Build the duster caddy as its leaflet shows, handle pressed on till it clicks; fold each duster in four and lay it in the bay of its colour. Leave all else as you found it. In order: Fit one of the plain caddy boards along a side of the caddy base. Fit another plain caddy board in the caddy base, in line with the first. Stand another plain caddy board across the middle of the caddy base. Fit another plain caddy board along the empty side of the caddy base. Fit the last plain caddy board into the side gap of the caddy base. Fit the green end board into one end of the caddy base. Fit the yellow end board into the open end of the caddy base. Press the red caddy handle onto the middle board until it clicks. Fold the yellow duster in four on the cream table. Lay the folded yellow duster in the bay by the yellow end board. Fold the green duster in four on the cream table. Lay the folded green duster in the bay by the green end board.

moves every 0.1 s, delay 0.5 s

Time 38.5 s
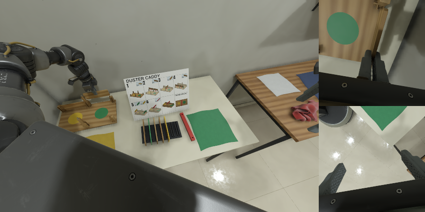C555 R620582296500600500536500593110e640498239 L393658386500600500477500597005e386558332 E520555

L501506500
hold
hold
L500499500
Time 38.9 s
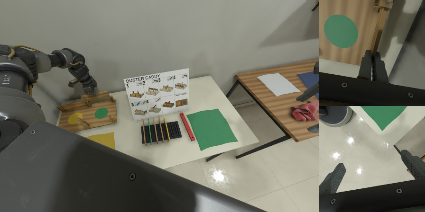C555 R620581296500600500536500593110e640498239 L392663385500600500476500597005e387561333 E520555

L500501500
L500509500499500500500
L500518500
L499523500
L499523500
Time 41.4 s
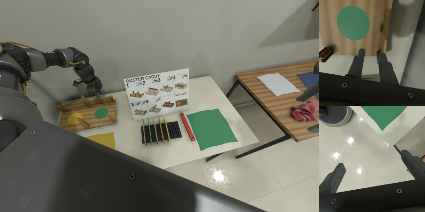C555 R620581296500600500536500593110e640498239 L408655377500600500502500600028e383555330 E520555

L540476480499518499500e514484510
L539476481499518499500
L539476480499518500500e520480513
L537477480499517500500e522479513
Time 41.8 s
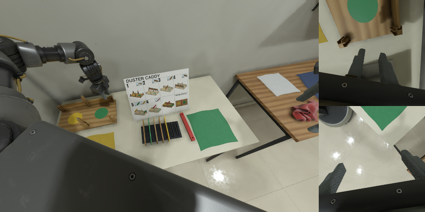C555 R620581296500600500536500593110e640498239 L424644368499600500529500596028e384550331 E520555

L531481484500515500500e521480511
L522487489500511500500e517482508
L512493494
hold
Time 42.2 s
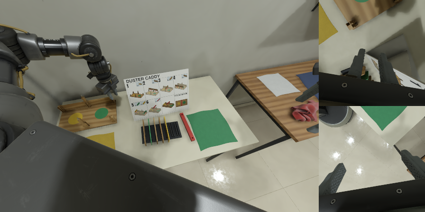C555 R620582296500600500536500593110e640498239 L441635360500600500553500585028e390544335 E520555

hold
hold
hold
hold
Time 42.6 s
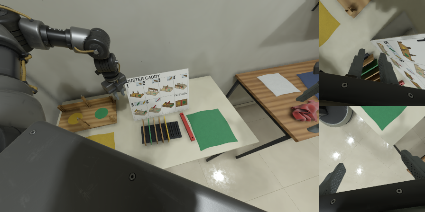C555 R620582296500600500536500593110e640498239 L450628355499600501566500575028e397536339 E520555

B500500504
B500500517
R499500501 L499500500 B500500536
L497500500 B500500551
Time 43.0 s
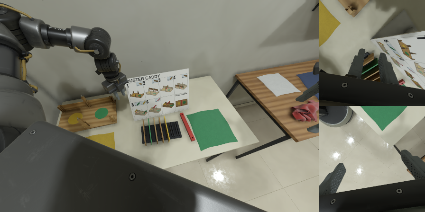C555 R620582296500600500536500593110e640498239 L451628354500600500566500575028e397536339 E520555

R496499502 B500500559
L496501500 B500500560
R499499500 B500500555
B500500544
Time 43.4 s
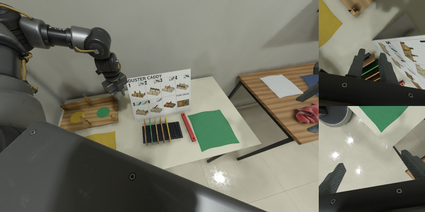C555 R620582296499600500536500593110e639498239 L450628354499600500566500575028e396536339 E520555

L503499499 B500500526
R503501498
R503501498 L504499500
hold
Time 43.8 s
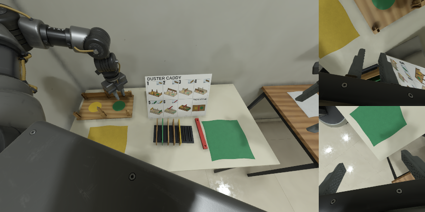C555 R620582296500600500535500593110e641498236 L450629354500600500566500575028e400536340 E520555

hold
hold
hold
L499500500
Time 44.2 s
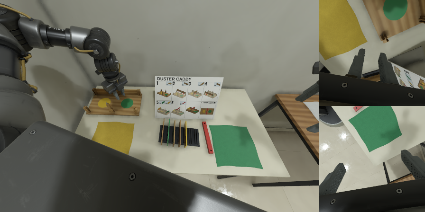C555 R620582296500600500536500593110e640498239 L450628354500600500566500575028e397536339 E520555

hold
hold
L511506494500505500500
L522513489500510500500
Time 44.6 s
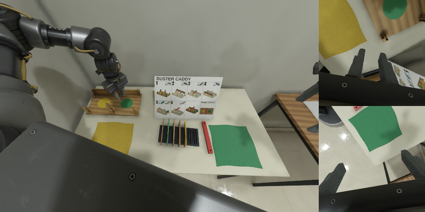C555 R620582296500600500536500593110e640498239 L451628354500600500566500575028e397536339 E520555

L531518484500515500500
L537520482500517500500
L540522481500518500500
L541523480500519500500e545513517
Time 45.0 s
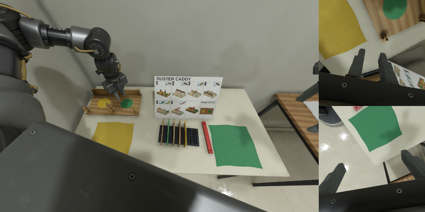C555 R620582296500600500536500593110e640498239 L452629353500600500568500573028e398537340 E520555

L539522480500518500500e547513514
L539522479500518499500e546515511
L539522479500519499500
L539522480500519500500
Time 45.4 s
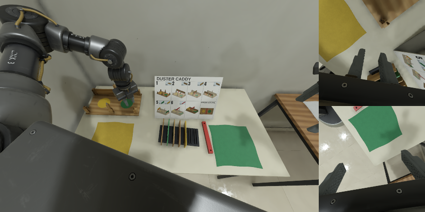C555 R620582296500600500536500593110e640498239 L467638346499600500584501555028e413542347 E520555

L539522481500518500500
L539522480500518499500
L539522480500518499500
L537522481500518500500
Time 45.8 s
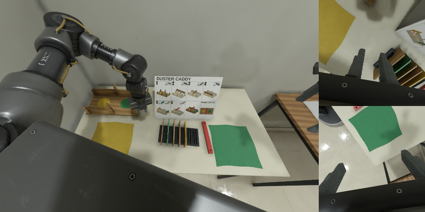C555 R620582296500600500536500593110e640498239 L482646338499600500594500533028e429546351 E520555

L527522486500513500500e535517493
L516521492500507499500e520516494
L507514497500503499500e508510497
hold
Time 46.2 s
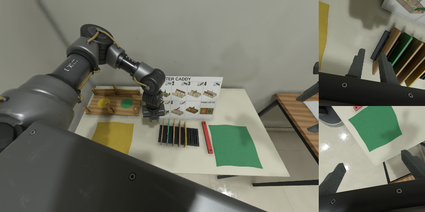C555 R620582296500600500536500593110e640498239 L501657328500600500600500502028e454557352 E520555

L499500500
hold
hold
hold
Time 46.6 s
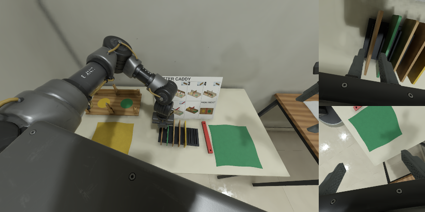C555 R620582296500600500536500593110e640498239 L509666324499600500599501489028e464564349 E520555

L499508500
L499515500
L499519499
L500519499
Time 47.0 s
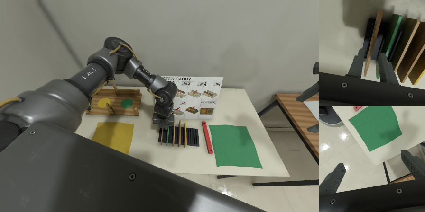C555 R620582296500600500536500593110e640498239 L509666324500600500599500489028e465564349 E520555

L500517500
L500515500
L500509500
hold
